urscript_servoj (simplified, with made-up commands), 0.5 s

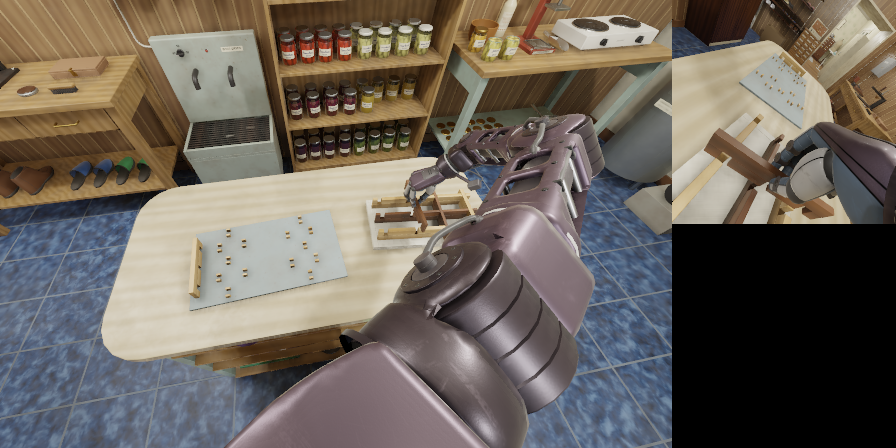R joints 26 86 -74 54 164 -61 -118, 289 -553 107, 1 0 -100, 66 75 1, 3, tips 12 31 105, 21 45 106, 5 47 105, -9 34 49, -17 32 45. Torso joints 809. Base. Head -44 55. Camera 102 -55 679, 41 -40 -82, -70 -72 0
servoj([0.4567, 1.5066, -1.2929, 0.9473, 2.8586, -1.0579, -2.0597])
rq_move(246)
set_thumb([0.012, 0.031, 0.105])
set_index([0.021, 0.045, 0.106])
set_middle([0.005, 0.047, 0.105])
set_ring([-0.009, 0.034, 0.049])
set_little([-0.017, 0.032, 0.045])
set_torso([0.809])
set_base([0.000, 0.000, 0.0000])
set_head([-0.7708, 0.9550])

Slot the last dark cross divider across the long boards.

servoj([0.1269, 1.4939, -0.9553, 0.9549, 2.8861, -1.0284, -2.0286])
rq_move(255)
set_thumb([0.015, 0.050, 0.097])
set_index([0.018, 0.036, 0.103])
set_middle([0.004, 0.038, 0.100])
set_ring([-0.008, 0.034, 0.049])
set_little([-0.017, 0.032, 0.046])
set_base([0.000, 0.000, 0.0003])
set_head([-0.7694, 0.9548])
